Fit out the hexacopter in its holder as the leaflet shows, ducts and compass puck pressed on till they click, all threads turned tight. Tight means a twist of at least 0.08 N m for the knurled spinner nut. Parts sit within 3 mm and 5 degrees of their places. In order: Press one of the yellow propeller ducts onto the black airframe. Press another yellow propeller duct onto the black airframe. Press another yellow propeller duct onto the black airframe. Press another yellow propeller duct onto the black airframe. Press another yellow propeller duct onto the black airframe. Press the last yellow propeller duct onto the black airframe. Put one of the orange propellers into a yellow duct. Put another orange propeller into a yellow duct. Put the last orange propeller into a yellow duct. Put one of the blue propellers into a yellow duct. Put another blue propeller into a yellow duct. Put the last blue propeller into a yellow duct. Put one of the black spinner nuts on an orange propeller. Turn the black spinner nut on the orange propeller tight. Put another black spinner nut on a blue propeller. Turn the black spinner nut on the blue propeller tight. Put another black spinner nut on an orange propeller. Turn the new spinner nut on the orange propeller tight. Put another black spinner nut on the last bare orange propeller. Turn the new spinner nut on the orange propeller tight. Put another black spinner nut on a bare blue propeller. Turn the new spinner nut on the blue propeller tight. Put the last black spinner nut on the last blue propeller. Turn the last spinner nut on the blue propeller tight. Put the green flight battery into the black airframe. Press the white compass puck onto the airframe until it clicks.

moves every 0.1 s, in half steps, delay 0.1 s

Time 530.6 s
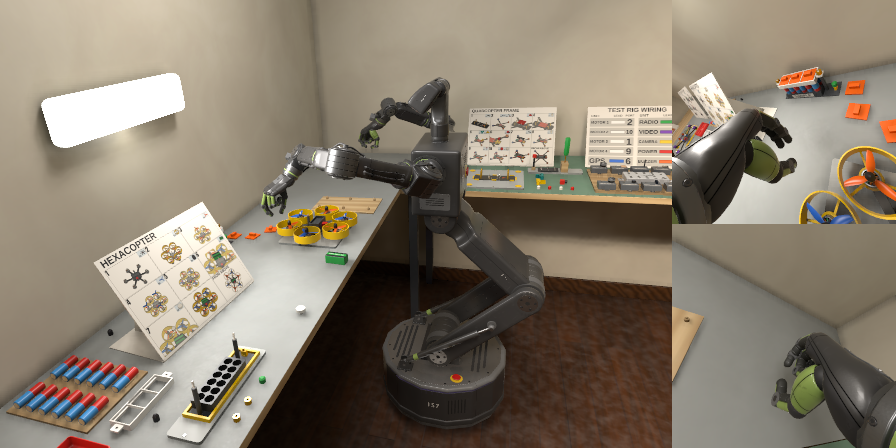C523 R529641806500600500423500563011t517529606i518565608m506544574r490540566l479539559e616622812 L435651651494600498591506541023t515472624i524434626m506434625r490460566l478461559e498595595

L479500419498464500500
L479500419498464502500
L479498419500464502500
L477498418500464500500
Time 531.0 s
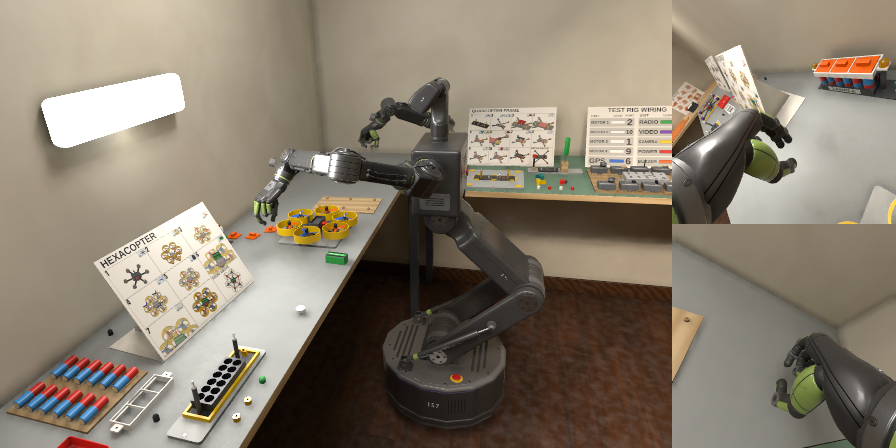C523 R529641806500600500423500563011t517529606i518565608m506544574r490540566l479539559e616622812 L430651633495600496576506565023t515472624i524434626m506434625r490460566l478461559e500598591

L477498418498464500500e500500500
L478500421498464502500
L480498423500464502500
L480498423500464500500
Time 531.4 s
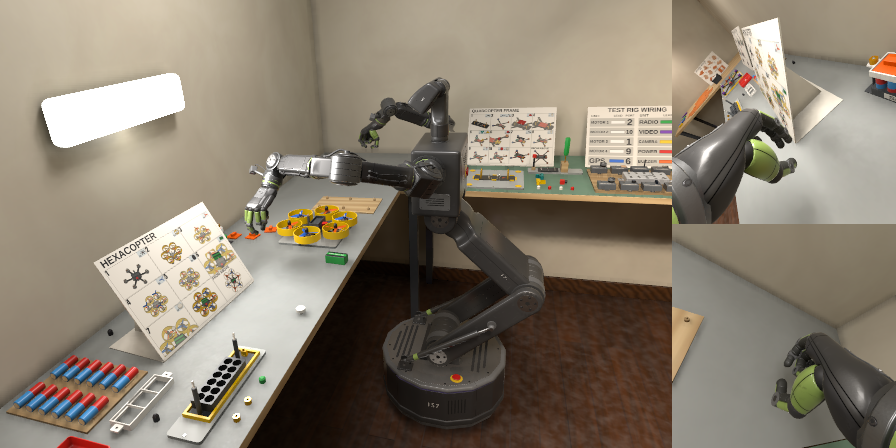C523 R529641806500600500423500563011t517529606i518565608m506544574r490540566l479539559e616622812 L424651613496600494552507585023t515472624i524434626m506434625r490460566l478461559e500599590

L482496434500474500500
L487498451498484502500
L495498473498492502500
L500498492
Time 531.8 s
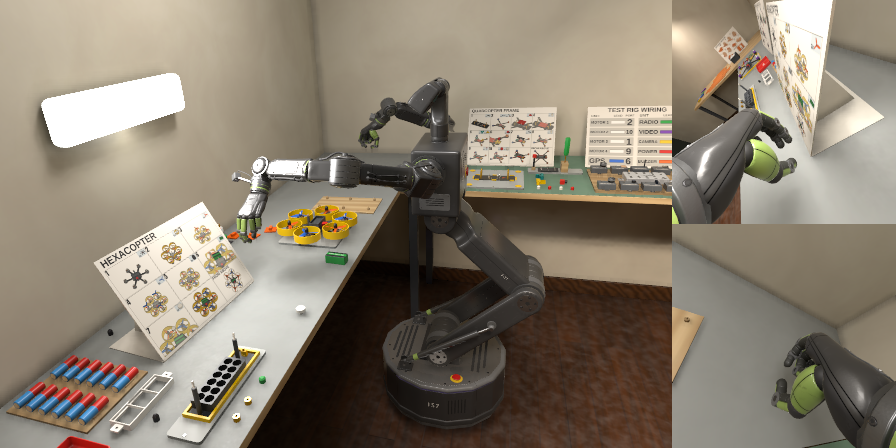C523 R529641805500600500423500563011t517529606i518565608m506544574r490540566l479539559e616622812 L420651600497600494536507593023t515472624i524434626m506434625r490460566l478461559e499601590

L502496498500500500500
L502498500
hold
B500503500
B499509500
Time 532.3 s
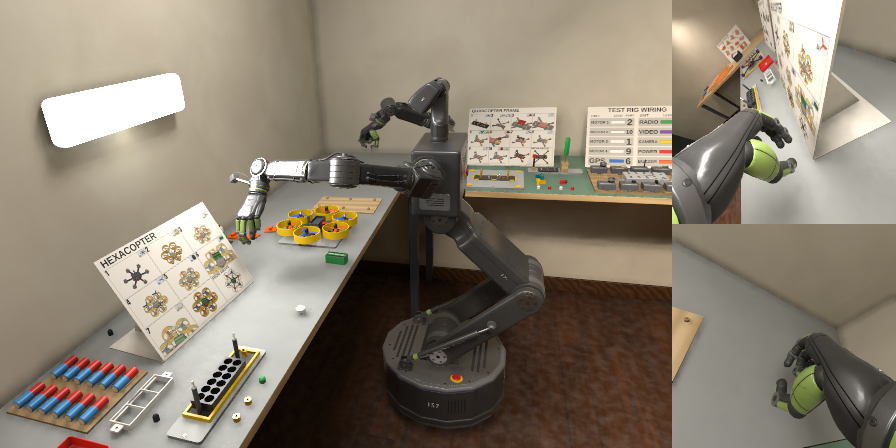C523 R529641806500600500423500563011t517529606i518565608m506544574r490540566l479539559e616622811 L420651600497600494536507593023t515472624i524434626m506434625r490460566l478461559e499601590

B498516500
B497523500
B496529500
B496535500
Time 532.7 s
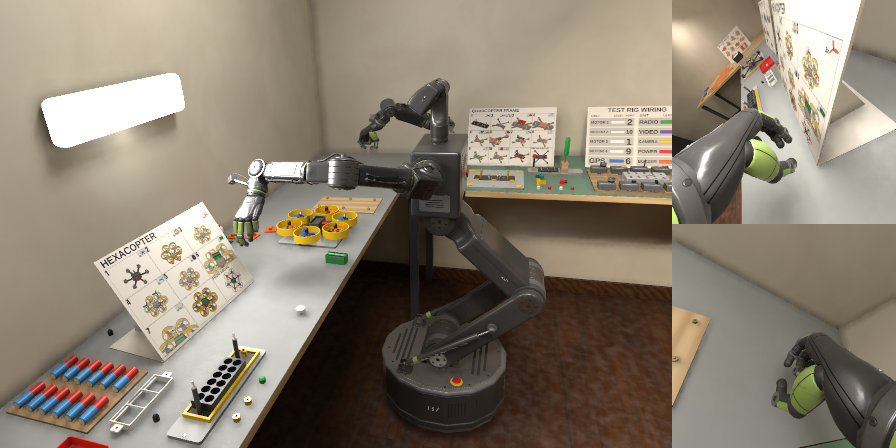C523 R527641798500600500423500563011t517529606i518565608m506544574r490540566l479539559e614622802 L419651592497600493536507593023t515472624i524434626m506434625r490460566l478461559e497601581

B495541500
B494546500
B494551500
B494554500
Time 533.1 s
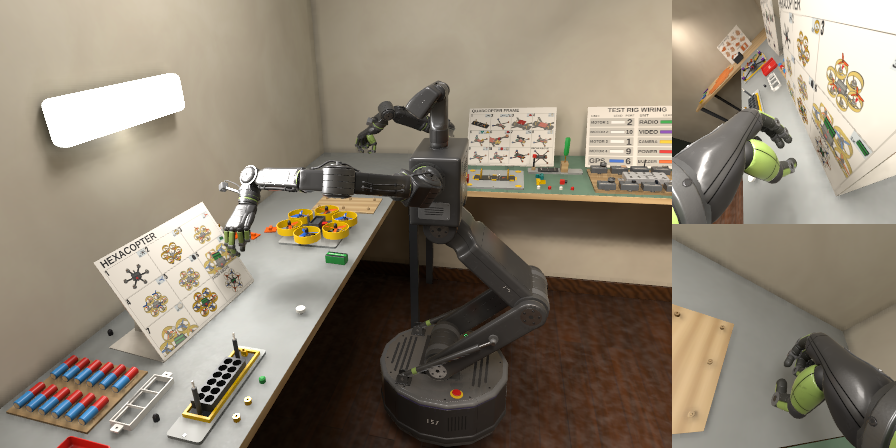C523 R523641779500600500423500563011t517529606i518565608m506544574r490540566l479539559e609622782 L415651574497600493536507593023t515472624i524434626m506434625r490460566l478461559e493601561

B493558501
B492563500
B492565500
B492567500
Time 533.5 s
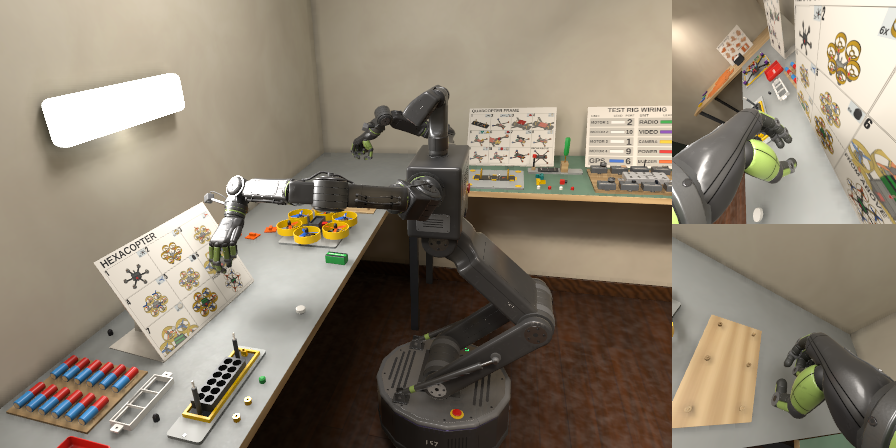C523 R518641757500600500423500563011t517529606i518565608m506544574r490540566l479539559e605622763 L410651551497600493536507593023t515472624i524434626m506434625r490460566l478461559e488601541

B491568501
B491568500
B492568500
B492568500
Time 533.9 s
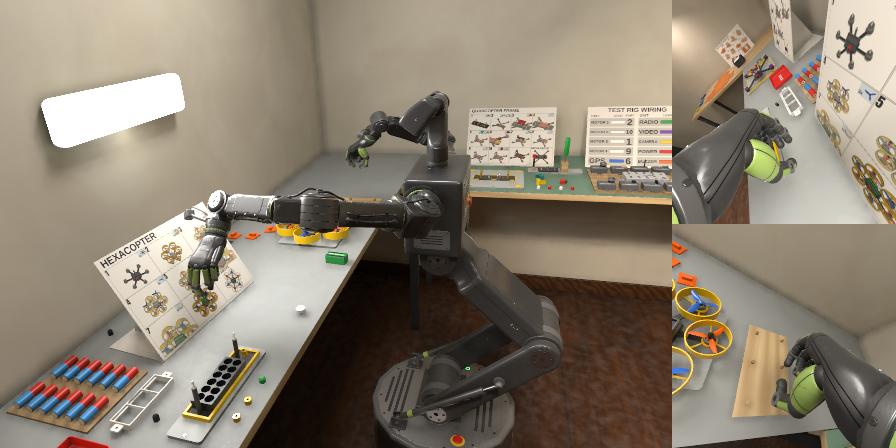C523 R512641727500600500422500563011t517529606i518565608m506544574r490540566l479539559e599622733 L404651521497600494536507593023t515472624i524434626m506434625r490460566l478461559e482601512

B492565500
B492564500
B492561500
B493557500
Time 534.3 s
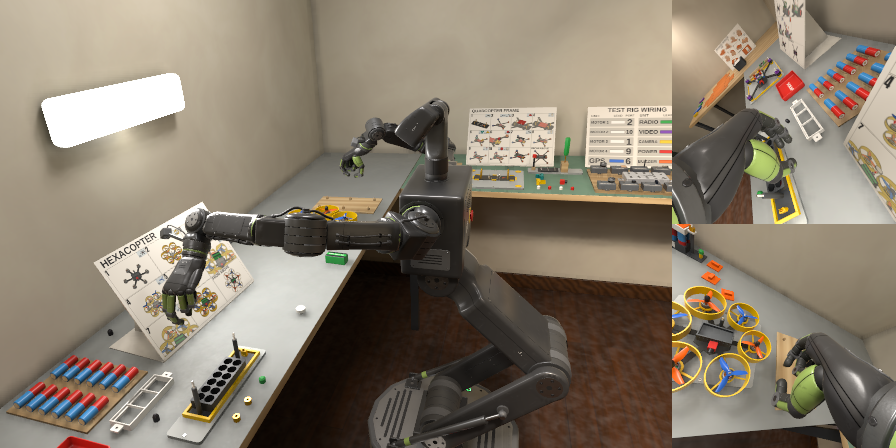C523 R505641694500600500422500563011t517529606i518565608m506544574r490540566l479539559e591622698 L396651489497600494536507593023t515472624i524434626m506434625r490460566l478461559e475601476

B494552500
B494549500
B494544500
B495538500
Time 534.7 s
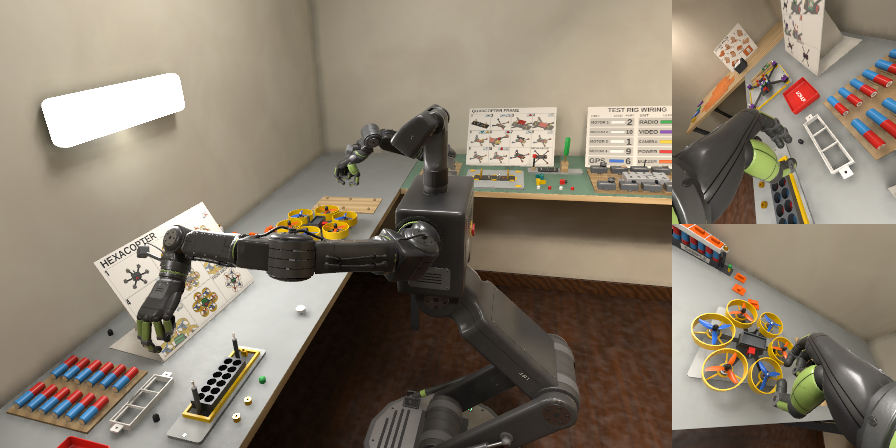C523 R501641674500600500422500563011t517529606i518565608m506544574r490540566l479539559e587622681 L392651469498600494536507593023t515472624i524434626m506434625r490460566l478461559e471601460

B496532501
B497526501
B498520500
B499513499
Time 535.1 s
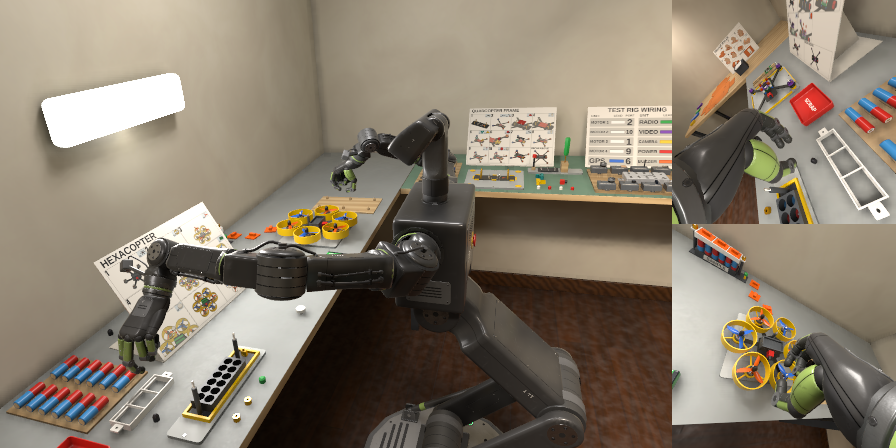C523 R497641658500600500422500563011t517529606i518565608m506544574r490540566l479539559e584622665 L389651453497600494536507593023t515472624i524434626m506434625r490460566l478461559e468601443

B499506500
hold
hold
hold
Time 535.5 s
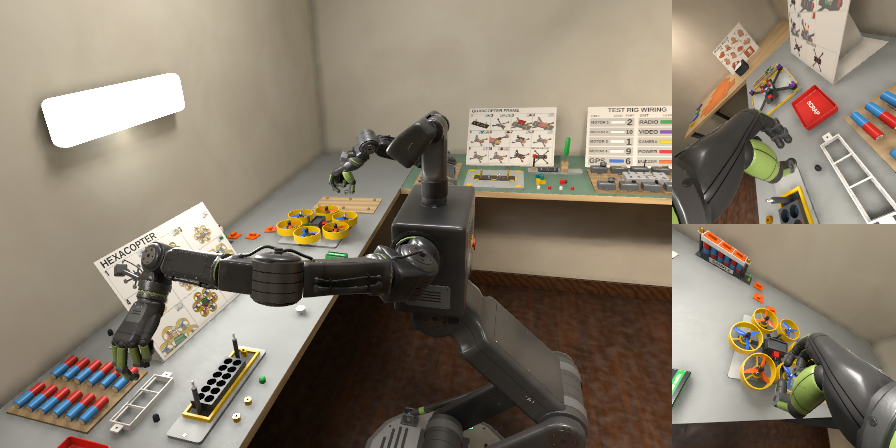C523 R497641656500600500422500563011t517529606i518565608m506544574r490540566l479539559e584622663 L388651450498600494536507593023t515472624i524434626m506434625r490460566l478461559e467601441

hold
hold
L502518502
L503538507
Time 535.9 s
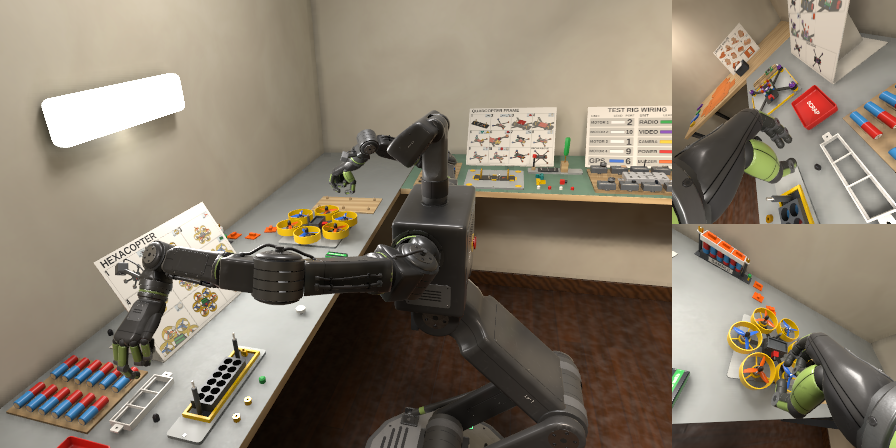C523 R497641657500600500422500563011t517529606i518565608m506544574r490540566l479539559e583622663 L389651451497600494536507593023t515472624i524434626m506434625r490460566l478461559e467601442

L501560504
L502576502e491538496
L502582500e488544498
L502574498
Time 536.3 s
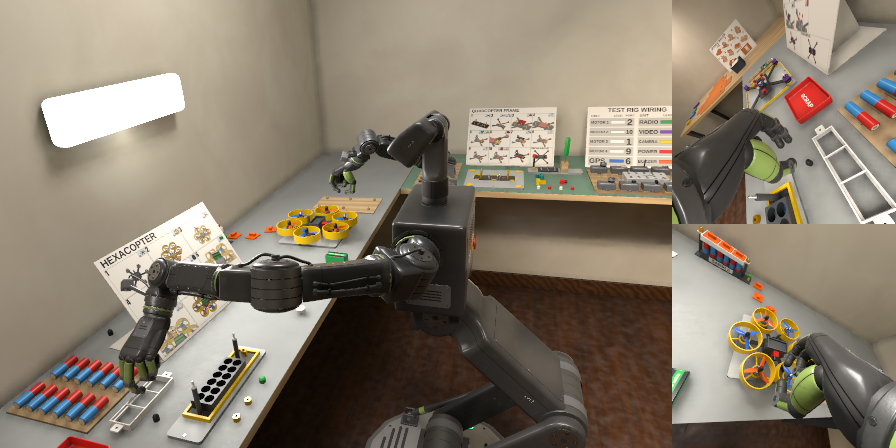C523 R497641657500600500422500563011t517529606i518565608m506544574r490540566l479539559e583622663 L389664452498600493536507593023t515472624i524434626m506434625r490460566l478461559e466606441

L502558498
L502540498
L502518500
L502504500
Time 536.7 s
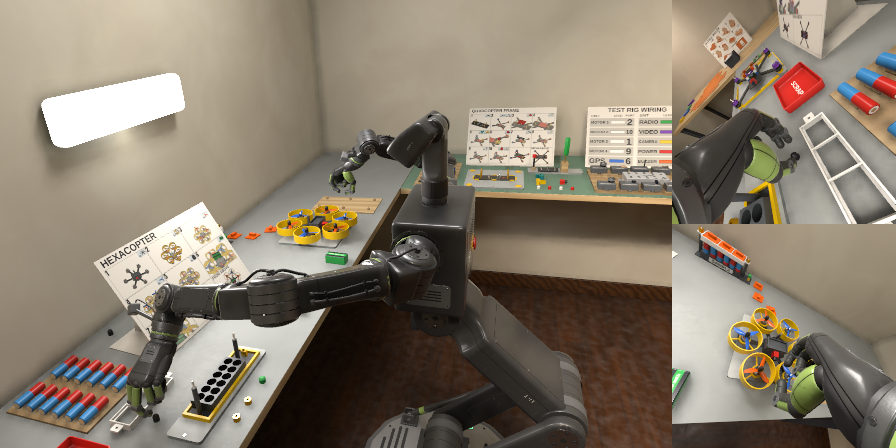C523 R497641657500600500422500563011t517529606i518565608m506544574r490540566l479539559e583622663 L389678452498600494536507593023t515472624i524434626m506434625r490460566l478461559e464613442

hold
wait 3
L502496500
L504496501
hold
